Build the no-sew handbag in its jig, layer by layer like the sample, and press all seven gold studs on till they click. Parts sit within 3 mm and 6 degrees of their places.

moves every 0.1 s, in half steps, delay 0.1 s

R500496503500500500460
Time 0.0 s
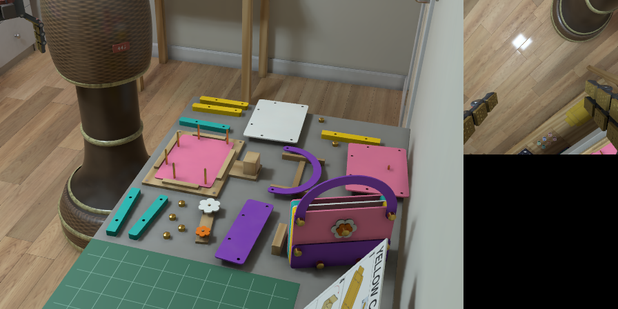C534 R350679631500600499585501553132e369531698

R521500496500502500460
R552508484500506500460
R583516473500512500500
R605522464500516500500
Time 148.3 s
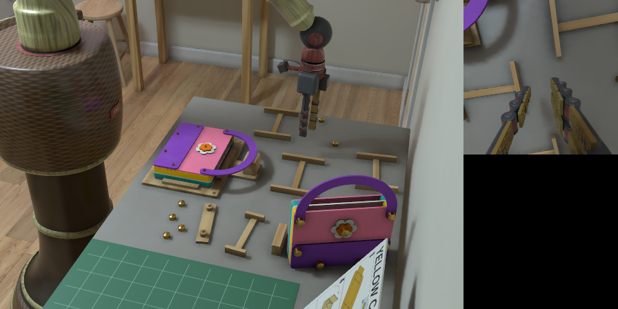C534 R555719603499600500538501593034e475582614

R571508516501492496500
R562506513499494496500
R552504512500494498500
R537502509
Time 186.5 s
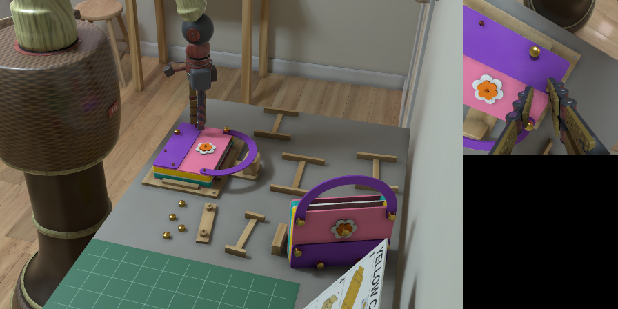C534 R479718609499600502478498597025e445551614

hold
hold
hold
hold
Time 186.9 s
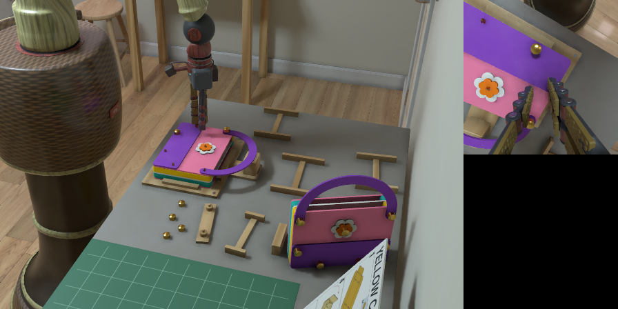C534 R480718608500600502478498597025e444550614

R491498498498502500509
R492478491
R492458481498504500500
R490452451498508498500
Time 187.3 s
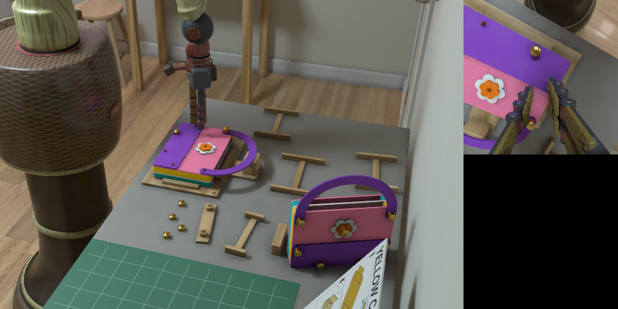C534 R479716608500600501479499598025e443549614

R481464420500512500500
R479478400500516500500
R480488394498520500500
R478494394498522500500
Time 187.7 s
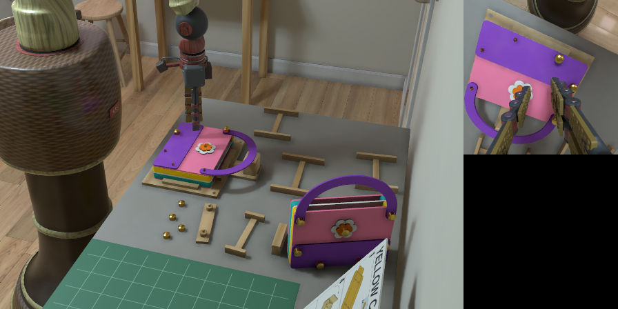C534 R476709593500600500487500599034e436544606

R478498394498522500500
R476502395498522500500
R476506395498522500500
R478508394498522500500
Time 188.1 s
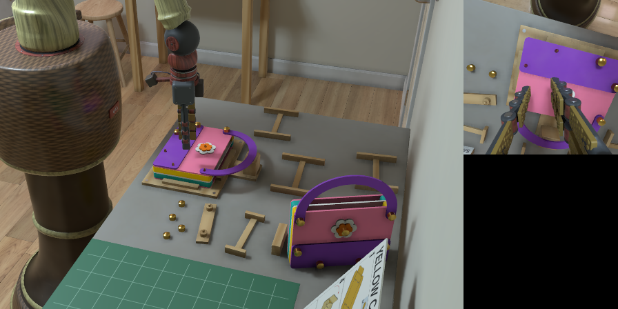C534 R471709570500600500503500600034e432545592

R478512394496522501500
R480516394496520501500
R478522398498520500500
R481530410498518500500
